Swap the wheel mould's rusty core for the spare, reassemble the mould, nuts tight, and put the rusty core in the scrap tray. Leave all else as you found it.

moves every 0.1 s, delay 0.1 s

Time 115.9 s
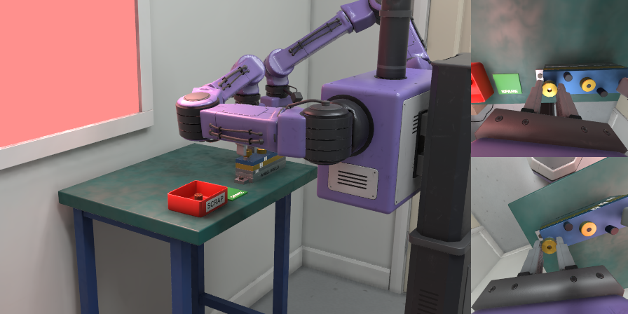C516 R531612679500600500430500429028e604516677 L509612646500600500571500570029e483569567

hold
L500500500500508500500
L500500500500522500500
L500500500500528500500e502511503
L500500500500523500500
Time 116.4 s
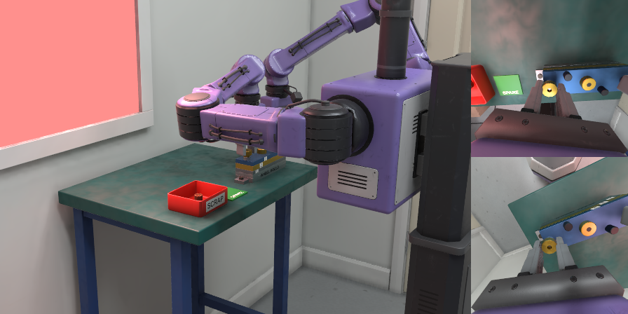C516 R531612679500600500429500429028e604516677 L509612646500600500579500561029e483570567

hold
hold
hold
hold
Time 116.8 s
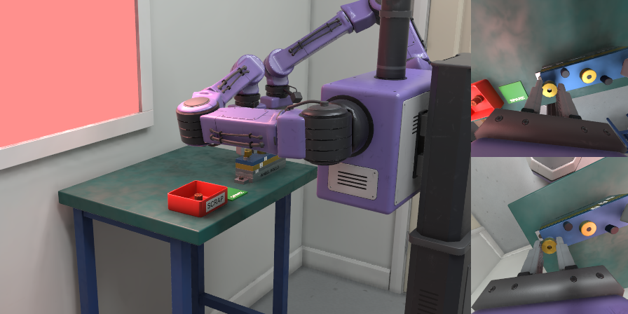C516 R531612679500600500429500429028e604516677 L509612646500600500587500550028e484572567

L500500500500479500510
L500500500500456500500e498485498
L500499500500437500500
L500499500500430500500e499474497
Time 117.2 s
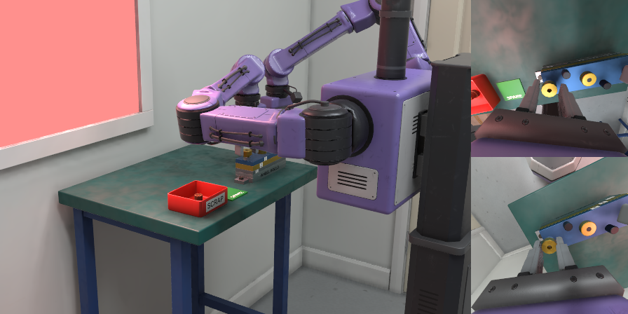C516 R531612679500600500429500430028e604516677 L509612646500600500571500570038e483568567

L500499500500428500500e500472497
L500499500500428500500e501473497
L500499500500427500500e502473497
L500499500500428500500
